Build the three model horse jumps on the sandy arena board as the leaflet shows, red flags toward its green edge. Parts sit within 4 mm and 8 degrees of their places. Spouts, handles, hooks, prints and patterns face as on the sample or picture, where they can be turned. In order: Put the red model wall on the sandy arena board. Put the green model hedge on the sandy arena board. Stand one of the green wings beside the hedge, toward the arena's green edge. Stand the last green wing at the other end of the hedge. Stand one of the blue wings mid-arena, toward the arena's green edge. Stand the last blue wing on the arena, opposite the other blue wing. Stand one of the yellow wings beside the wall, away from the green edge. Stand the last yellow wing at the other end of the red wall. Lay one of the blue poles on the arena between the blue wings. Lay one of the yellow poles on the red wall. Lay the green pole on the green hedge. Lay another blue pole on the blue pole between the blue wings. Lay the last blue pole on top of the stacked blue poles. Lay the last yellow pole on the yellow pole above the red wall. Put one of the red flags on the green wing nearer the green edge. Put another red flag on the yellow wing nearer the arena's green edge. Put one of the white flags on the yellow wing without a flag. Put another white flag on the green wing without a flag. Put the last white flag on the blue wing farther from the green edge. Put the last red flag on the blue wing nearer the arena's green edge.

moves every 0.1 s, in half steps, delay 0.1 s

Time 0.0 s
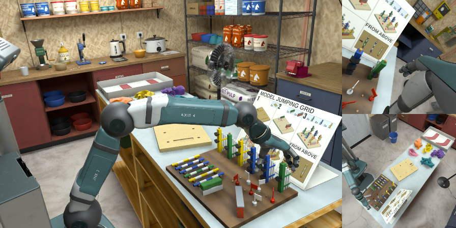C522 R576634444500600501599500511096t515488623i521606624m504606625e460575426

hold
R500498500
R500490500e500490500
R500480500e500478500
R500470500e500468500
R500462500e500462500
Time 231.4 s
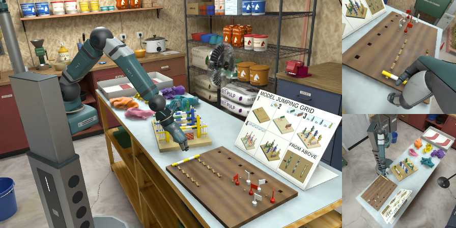C522 R505655525519589542544530415011t516529624i515565625m506544574e426534549

R501508463
R499502487497498500500
hold
hold
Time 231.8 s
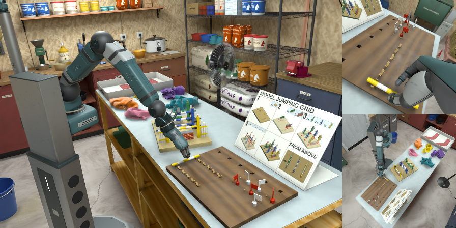C522 R505658517518591537547525416011t516529624i515565625m506544574e427537545

R499516499
R501532499
R501540499
R500536500
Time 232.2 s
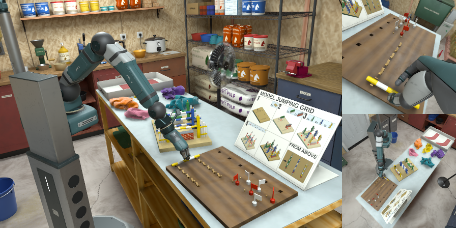C522 R505661516518591537548525416011t516529624i515565625m506544574e428539545

R499522501
hold
R499502501
Rt500504500i500496500
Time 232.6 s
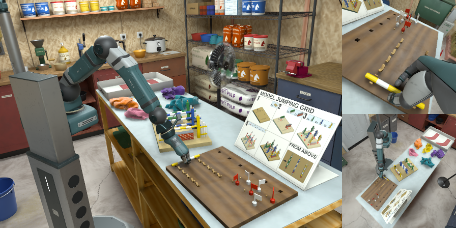C522 R505665516518591537548525416011t516529624i515565625m506544574e430542544

hold
Rt500504500i500496500
Rt499504500i500496500
Rt499504500i500496500
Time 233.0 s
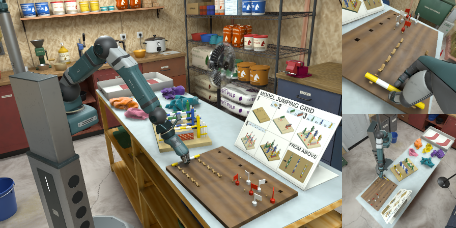C522 R505665516518591537548525416006t516532624i516561625m506544574e430542543

Rt500504500i501495500
Rt500499500i501495500
Rt500502499i500498499
Rt500505498i500496498m500499498
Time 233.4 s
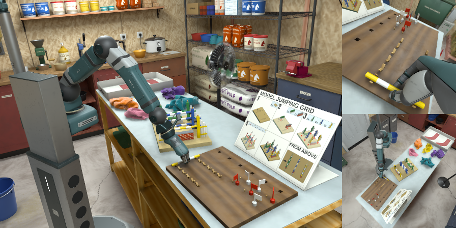C522 R505665516518591537548525416002t515534625i516558626m506544574e430542544

Rm500500497
Rt500506499
Rm500500497
Ri501496499m500500497
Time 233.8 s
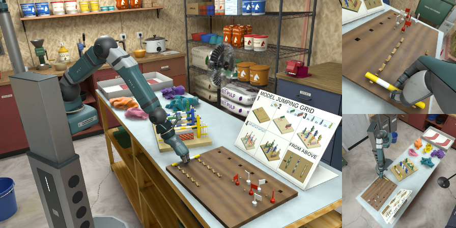C522 R505666517518591537548525416001t515535624i516557625m506544571e430542544

Rm500500497
hold
R500498500
R501482501
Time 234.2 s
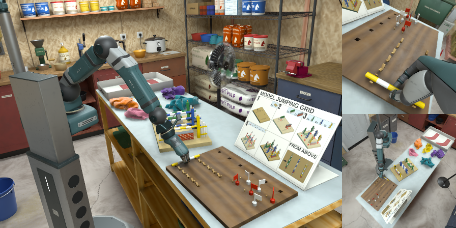C522 R505665517518591537548525416001t515535624i516558625m506544568e430542544

R501466507503502500500
R499458528506506500500
R496460552511510500500
R497458576517514504500
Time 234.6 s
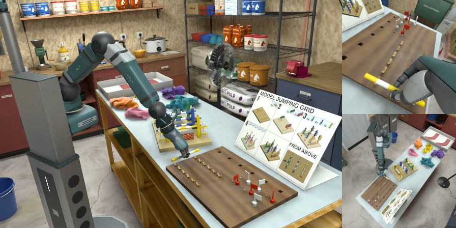C522 R505659520519590539546527415001t515535624i516558625m506544568e428538546

R499454591521518505500
R499450599520518506500
R497450603520518506500
R499450605518518508500
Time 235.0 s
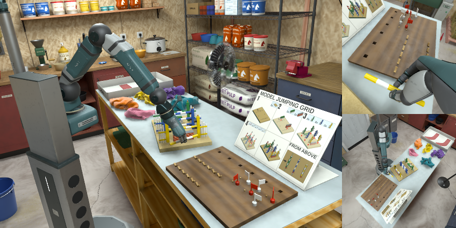C522 R504650537521585548535539415001t515535624i516558625m506544568e423530555

R499450605517518509500
R500452600515516511500
R501456592514514509500
R500464574510512507500t502504499m500500499
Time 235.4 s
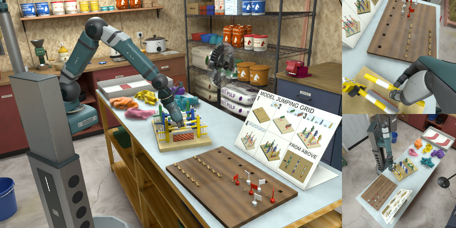C522 R504638560523580556520552417001t515535624i516558625m506544568e418524564

R499474555507508505500
R500486533503504503500
R501496513
hold
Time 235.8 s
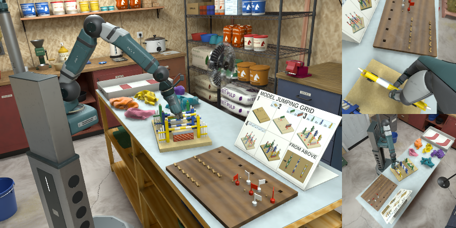C522 R504634570524578558514556419001t516535625i516558625m507544567e415522569

hold
R500500500500500500500
hold
R501508501500498500500
R500520503500496503500
R500528503500496503500
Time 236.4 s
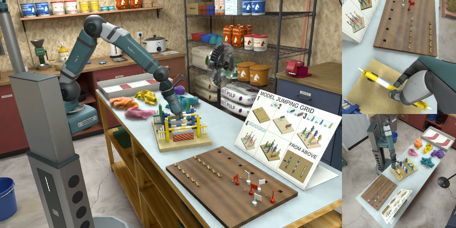C522 R504634570524578558515556419001t516535625i516558625m507544567e416522569

R501528501
R500524500
R499522499
R499516499
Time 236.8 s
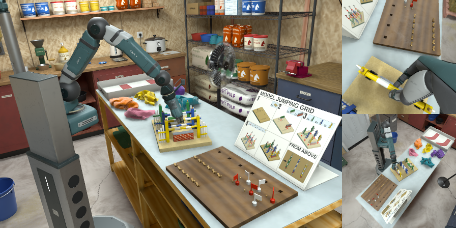C522 R504639570522578558515556419001t516535625i516558625m507544567e419524569

hold
hold
R500500500
hold
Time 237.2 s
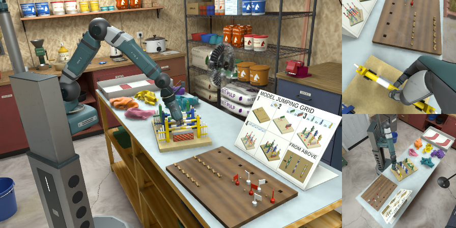C522 R504642570522578558515556419001t516535625i516558625m507544567e420525569

Rt500502499i500498499
Rt501500500i500499500
Rt500498500i500502500
Rt500496500i500504500
Rt500493500i500507500m500500502
Ri499506500m500499503
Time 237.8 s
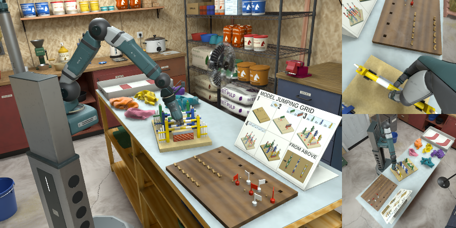C522 R504642570522578558515556419004t516533625i516559625m507544567e420525569

Rt499497500m500499505
Rm500499504
R502490493500502500500t499498500i499502500m500500502
R502474479500504500500m500500502
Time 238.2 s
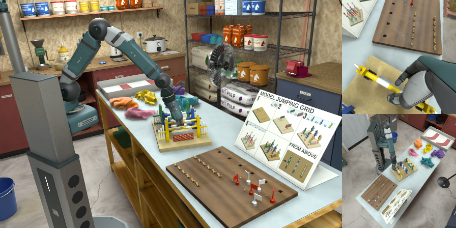C522 R504642570522578558515556419011t515528625i516565625m507543572e420525569

R500468459499504496500
R500470438496504490500i500501500
R496476416493504487500
R494478402491504484500
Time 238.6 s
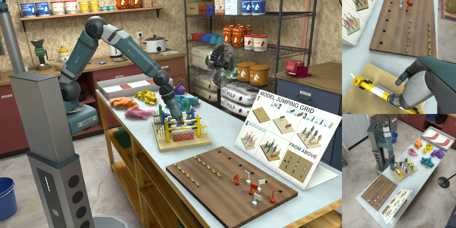C522 R504637562526578557515555418014t515526625i515567625m507543573e417523566

R493478392488504484500
R492476388487504482500
R495476391485502484500m500501501
R494478399485502487500
